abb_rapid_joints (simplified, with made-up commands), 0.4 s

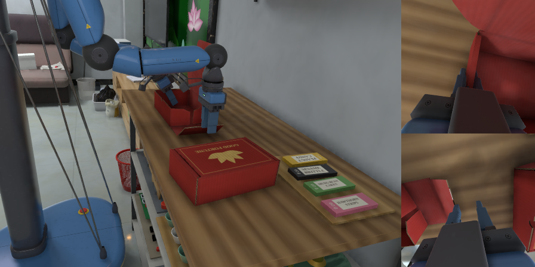R joints 8 11 86 0 -96 -10, 498 -276 62, 0 0 -100, 3 -100 0, 39. L joints -19 -6 92 -13 -58 26, 490 119 24, 52 3 -86, 5 -100 0, 14. Torso joints 751. Base. Camera 129 -1119 431, 35 85 -39, 94 -35 7
T_ROB_R: MoveAbsJ [8.0,10.7,85.8,-0.1,-96.4,-10.0], v10, fine, tool0;
T_ROB_R: g_MoveTo 38.5;
T_ROB_L: MoveAbsJ [-18.9,-5.9,92.5,-12.9,-58.1,25.7], v10, fine, tool0;
T_ROB_L: g_MoveTo 14.0;
Set_torso [751.0];
Set_base [0.0,0.0,0.0];

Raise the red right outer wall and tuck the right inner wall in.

T_ROB_R: MoveAbsJ [11.2,12.1,76.9,0.5,-89.3,-13.3], v150, fine, tool0;
T_ROB_R: g_MoveTo 40.1;
T_ROB_L: MoveAbsJ [-18.8,-6.1,90.9,-13.8,-55.2,26.4], v20, fine, tool0;
T_ROB_L: g_MoveTo 10.4;
Set_base [0.0,0.1,0.0];
